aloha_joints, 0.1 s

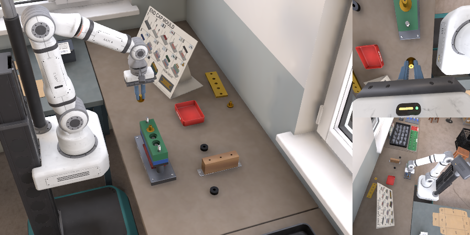R joints -6 -12 136 1 56 95, 341 30 925, 0 1 -100, -100 -1 0, 13. Torso joints 353. Base. Camera 69 -1370 2015, 22 73 -65, 96 -29 0
[-0.098, -0.207, 2.367, 0.013, 0.984, 1.653, 0.11, 0.353, 0.000, 0.000, 0.000]

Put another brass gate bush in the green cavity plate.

[0.087, -0.220, 2.339, 0.000, 1.027, 1.474, 0.00, 0.353, 0.000, 0.000, 0.000]
